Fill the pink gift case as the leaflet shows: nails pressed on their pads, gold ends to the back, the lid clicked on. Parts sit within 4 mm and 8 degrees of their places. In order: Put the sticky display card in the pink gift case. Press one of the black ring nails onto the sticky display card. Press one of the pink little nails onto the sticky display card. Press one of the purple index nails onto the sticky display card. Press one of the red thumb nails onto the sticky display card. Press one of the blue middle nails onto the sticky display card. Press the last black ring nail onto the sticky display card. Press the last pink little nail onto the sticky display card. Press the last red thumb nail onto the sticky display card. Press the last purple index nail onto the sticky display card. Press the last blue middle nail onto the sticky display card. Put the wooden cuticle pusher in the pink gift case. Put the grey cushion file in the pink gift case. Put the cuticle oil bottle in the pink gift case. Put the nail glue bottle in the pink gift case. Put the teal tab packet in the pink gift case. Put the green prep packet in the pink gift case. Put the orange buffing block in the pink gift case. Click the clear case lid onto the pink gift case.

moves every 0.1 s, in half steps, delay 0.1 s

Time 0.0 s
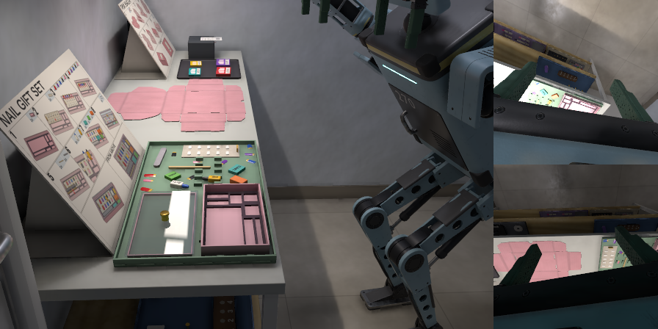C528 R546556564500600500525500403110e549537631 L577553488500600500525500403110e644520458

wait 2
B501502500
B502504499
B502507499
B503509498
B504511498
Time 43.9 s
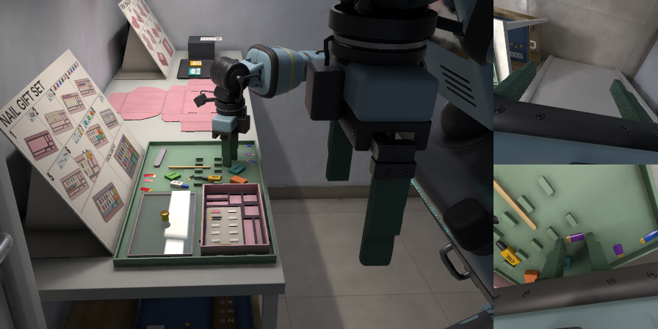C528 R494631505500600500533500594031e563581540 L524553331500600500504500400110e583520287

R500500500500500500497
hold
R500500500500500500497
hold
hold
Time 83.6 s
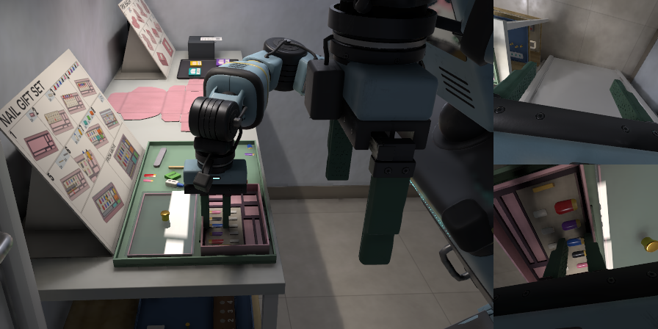C528 R489629436499600500400499496025e523570505 L524553331500600500504500400110e583520287

R500500497
R499498498
R500498500
R500496500
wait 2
R501498502
hold
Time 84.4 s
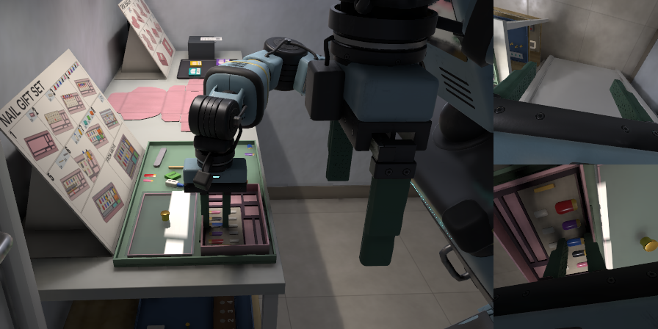C528 R489629436499600500400499495025e523570505 L524553331500600500504500400110e583520287

hold
hold
R500496500
R500492500
R499490498500498500500
R500494497500496500500
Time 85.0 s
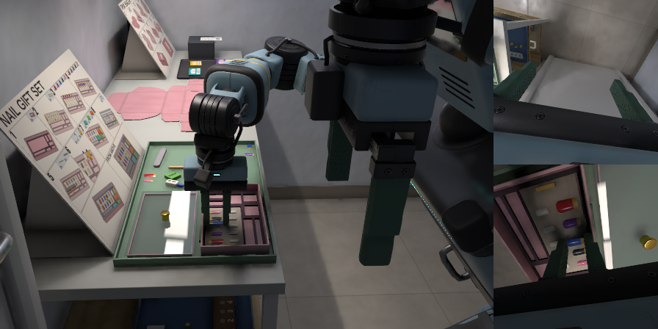C528 R489628436499600500400499496025e523569505 L524553331500600500504500400110e583520287

R500502497500496500500
R500508500500496500500e500498500
R500510500e501498502
R499508498
R500506500
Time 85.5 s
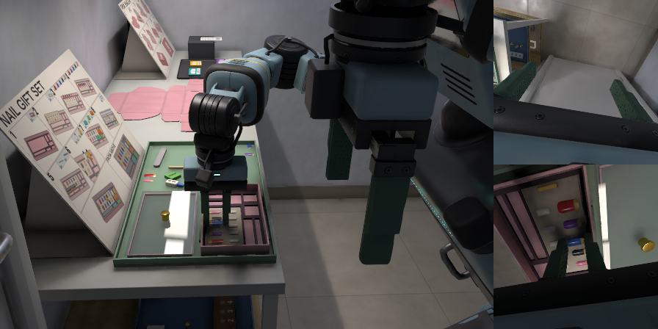C528 R489628436499600499400499492025e523569505 L524553331500600500504500400110e583520287

R498502501
hold
hold
hold
R502502499500500500495
hold
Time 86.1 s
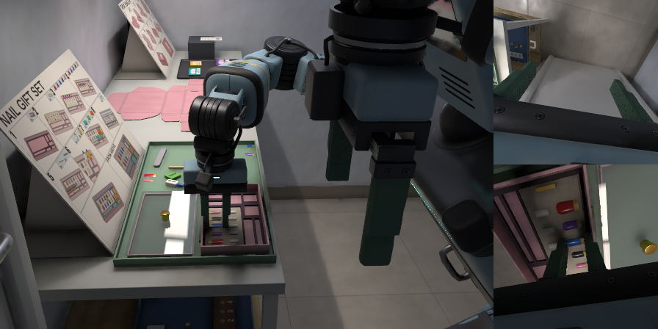C528 R489629436499600500400499492025e523569505 L524553331500600500504500400110e583521287

hold
R500500500500500500510
R500500500500500500503
hold
R499498498
